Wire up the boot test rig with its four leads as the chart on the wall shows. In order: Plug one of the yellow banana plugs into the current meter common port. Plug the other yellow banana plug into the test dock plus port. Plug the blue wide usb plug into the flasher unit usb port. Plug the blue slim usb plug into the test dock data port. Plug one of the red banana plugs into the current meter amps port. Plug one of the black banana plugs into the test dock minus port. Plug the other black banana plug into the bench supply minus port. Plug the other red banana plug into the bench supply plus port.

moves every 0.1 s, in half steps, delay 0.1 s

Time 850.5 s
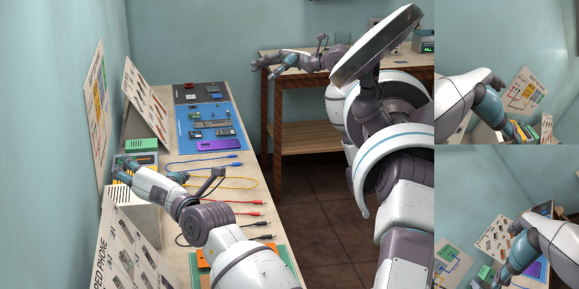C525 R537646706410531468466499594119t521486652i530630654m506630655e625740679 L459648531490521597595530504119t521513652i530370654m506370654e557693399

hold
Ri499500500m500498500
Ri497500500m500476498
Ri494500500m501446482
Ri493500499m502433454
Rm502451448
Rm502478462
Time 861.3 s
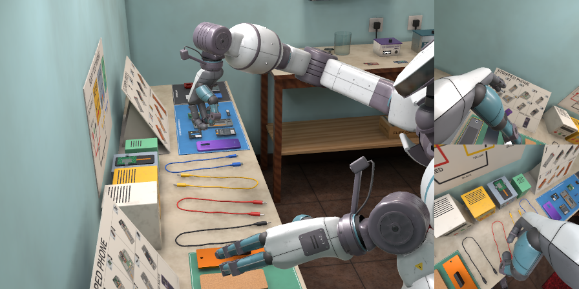C525 R491657612525580445457560568013t524535633i526581635m509554593e578636685 L514642448458557570586500552119t521514652i530370654m506370654e620698374

R505494544515518489500e514450502 Le500498500
R504500542516520490500e511456499
R496504539516522493500e508456496
R492508538519526495500e505458494
R487510534524526499500e499456489
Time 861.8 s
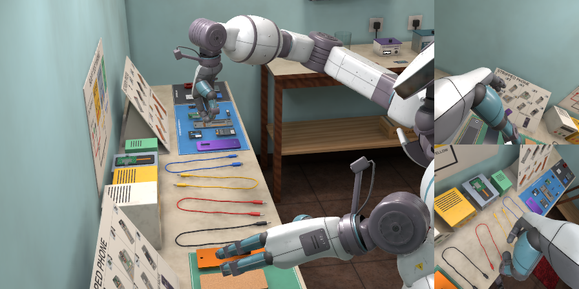C525 R492657623524583451475555580013t524535633i526581635m509554593e581625686 L514643448458557570586500552119t521514652i530370654m506370654e620698374

R481514531526528503500e493464486
R476514529528528508500e492466485
R474514528529526509500e487466481
R473514527529524512500e487468481
R472510524528524513500e490466481
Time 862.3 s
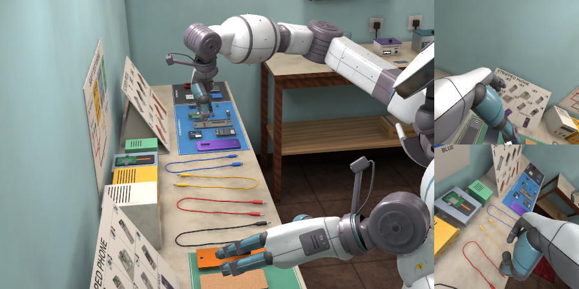C525 R487661632511593465495535593013t524535633i526581635m509554593e580615682 L514643448458557570586500552119t521514652i530370654m506370654e620698374

R474508522527522515500e491468482
R478506520527518515500e487474481
R478502520524516515500e490476484
R480502517521514515500e492478485
R483500517518512513500e493480486
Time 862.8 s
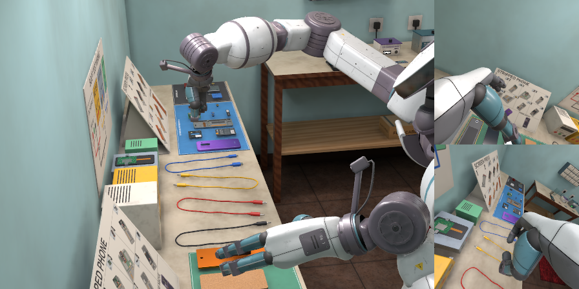C525 R480663639495599487509514599013t524535633i526581635m509554593e578608678 L514642448458557570586500552119t521514652i530370654m506370654e620698374

R487500515517510511500e496482489
R487498512514508509500e495488491
R489496509511508509500e495488491
R494498508508506506500e497494495
R495500506506504505500e498494496
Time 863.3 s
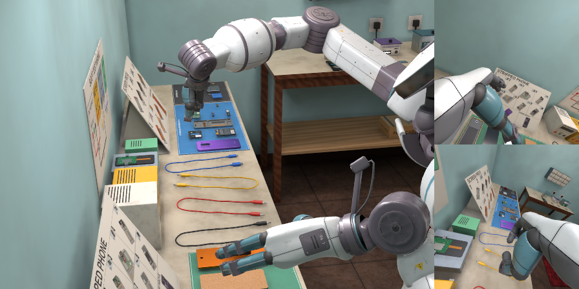C525 R475662643485599500517502599013t524535633i526581635m509554593e576604675 L514642448458557570586500552119t521514652i530370654m506370654e620698374

hold
R499500502
hold
hold
R503524500
R503552500
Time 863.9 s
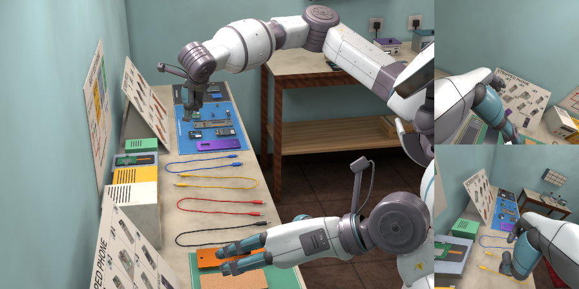C525 R475662644483598503519500598013t524535633i526581635m509554593e576603675 L514643448458557570586500552119t521514652i530370654m506370654e620698374

R504588501e491534508
R502606501e491536508
R506618500e488544508
R504618498e485546506
R503616500e483550504
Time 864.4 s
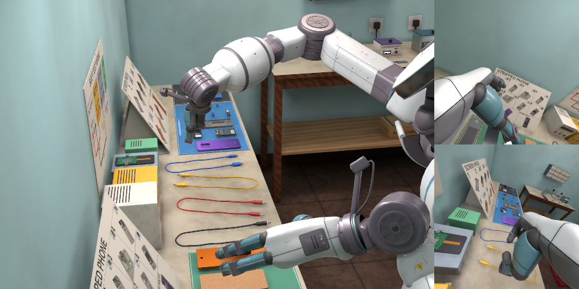C525 R476683644483599503519500598013t524535633i526581635m509554593e574611676 L514643448458557570586500552119t521514652i530370654m506370654e620698374

R500610500e482546500
R494590500
R492564501
R494532500
R497514500
